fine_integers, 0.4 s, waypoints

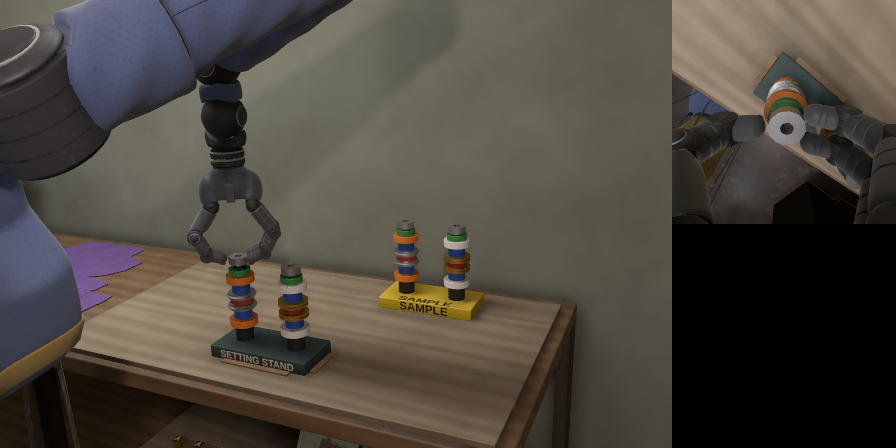R 550 -172 190, -1 0 -100, 51 -86 0, 34, tips 0 -29 159, 15 27 160, -15 27 160. Base. Camera -484 -818 612, 88 38 -29, 38 -92 -5
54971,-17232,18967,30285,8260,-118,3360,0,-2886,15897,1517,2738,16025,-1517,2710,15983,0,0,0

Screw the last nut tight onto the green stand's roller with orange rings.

54977,-17377,18923,28993,12067,-121,2551,0,-2483,15731,1517,2232,15940,-1517,2230,15944,2,-1,-2
